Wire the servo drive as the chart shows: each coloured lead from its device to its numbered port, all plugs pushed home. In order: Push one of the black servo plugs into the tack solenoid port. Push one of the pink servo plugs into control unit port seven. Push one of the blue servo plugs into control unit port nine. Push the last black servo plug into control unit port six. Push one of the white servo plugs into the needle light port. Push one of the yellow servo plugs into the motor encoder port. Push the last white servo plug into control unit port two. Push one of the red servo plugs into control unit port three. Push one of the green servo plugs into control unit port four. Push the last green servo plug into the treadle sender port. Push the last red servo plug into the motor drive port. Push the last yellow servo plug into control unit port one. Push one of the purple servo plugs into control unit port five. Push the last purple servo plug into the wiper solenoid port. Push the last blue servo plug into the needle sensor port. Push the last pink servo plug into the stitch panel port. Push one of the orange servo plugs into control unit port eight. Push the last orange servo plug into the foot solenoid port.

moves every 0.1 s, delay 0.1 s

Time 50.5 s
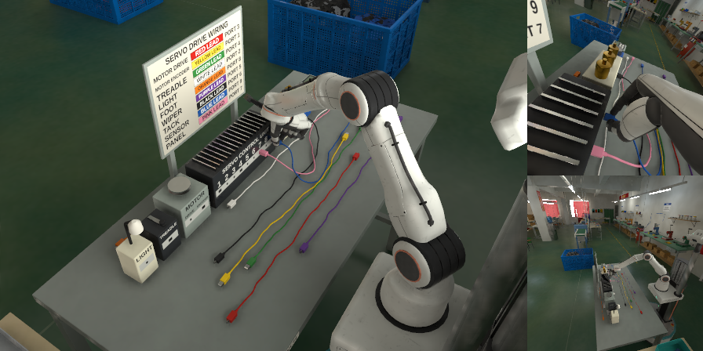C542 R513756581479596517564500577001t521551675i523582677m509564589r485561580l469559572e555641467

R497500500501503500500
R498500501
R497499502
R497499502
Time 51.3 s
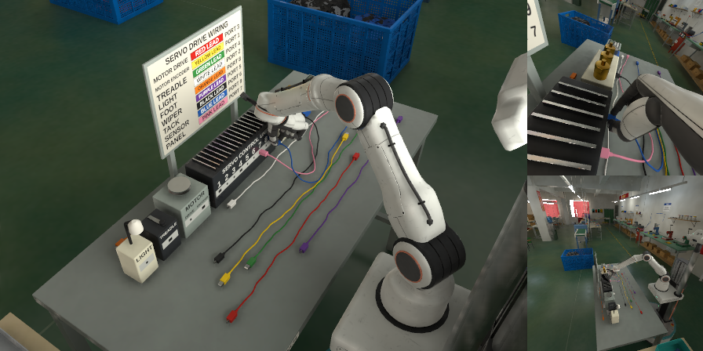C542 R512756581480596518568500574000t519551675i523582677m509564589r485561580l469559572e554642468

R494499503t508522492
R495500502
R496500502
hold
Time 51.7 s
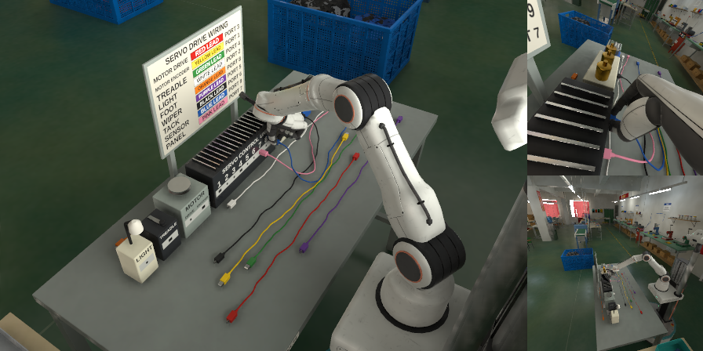C542 R511756582481596518568500574000t519552674i523582677m509564589r485561580l469559572e553643468

hold
R498500500t506517495i503482493
R500500499t502506499i501494498
Rt500499500i500501500
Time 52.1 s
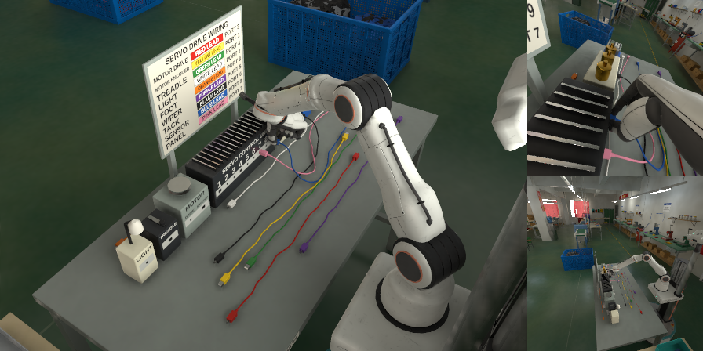C542 R511756582480596518568500574000t519552674i523582677m509564589r485561580l469559572e554643468

R500499499t500499500i500501500
R500495499t500498500i500501500
R503489497t500498500i499501500
R511480492t500493500i499505500m500499502r500499502l500499502
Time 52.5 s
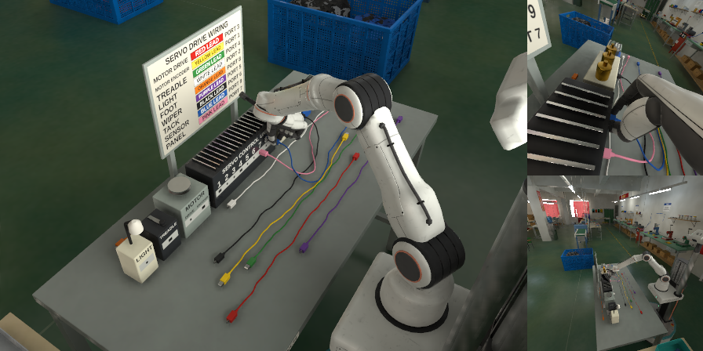C542 R511755582480596518567500574003t519550675i522585677m509564589r485561580l469559572e554642468

R521474485t501487501i499512500m500500506r500500505l500499504
R529473480t502488501i499512500m500499506r500498505l500498504
R533478478t502491501m499499511r500497509l501498508
R529488480t502496501i500503501
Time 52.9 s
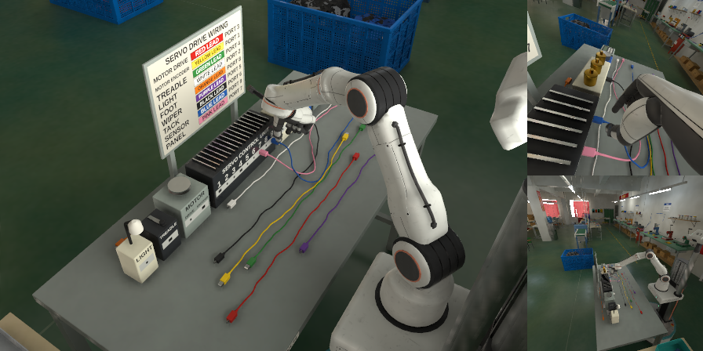C542 R519745577480596519567499574019t519538676i521595677m510563594r485560584l469558576e560634460

R522497485499500500500m499500507r500501505l501500504
R512501491r500500503l501500502
Rm500500503r500500503l501500502
R501500499r500499502
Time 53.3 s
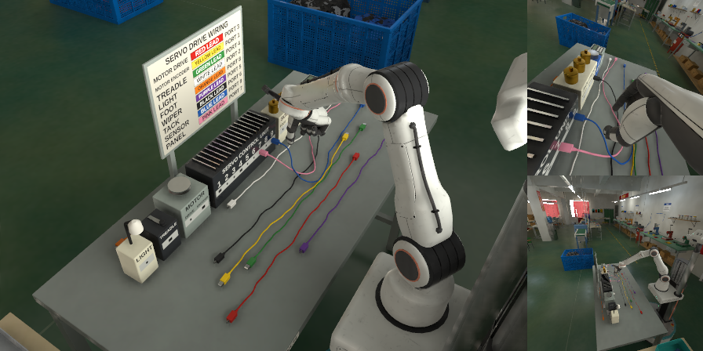C542 R528743570479596519567500574025t521534677i522599678m509562603r486558591l469556582e566628454

Rr500499502l500499502
hold
hold
Rl501500500 B501504500
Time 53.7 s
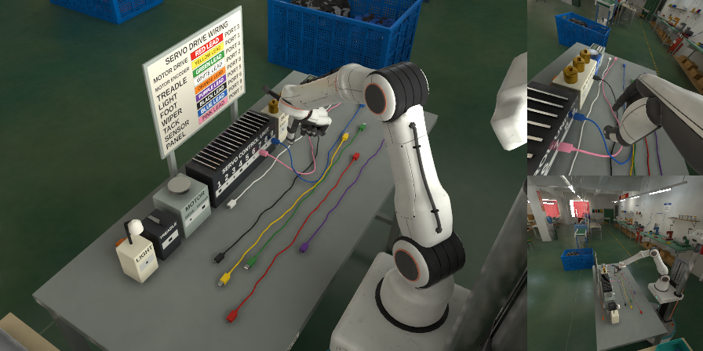C542 R529743570480596518567500574025t521534677i522599678m509561605r486557594l469555585e566628454

B502516500
B505532500
B507545500
B508550500
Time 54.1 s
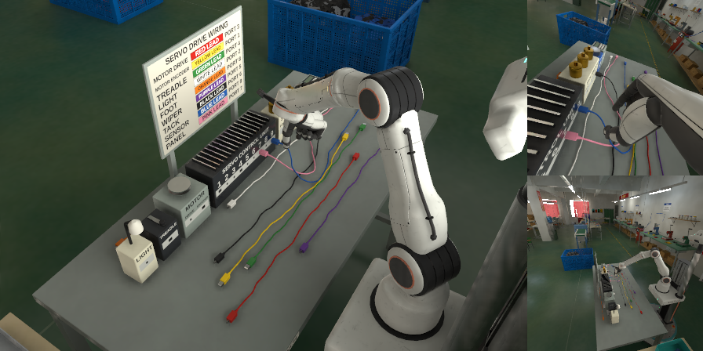C542 R521743561480596518567500574024t521534677i522599678m509561605r486557594l470555585e558628445

B507547500
B505536500
B503520500
hold
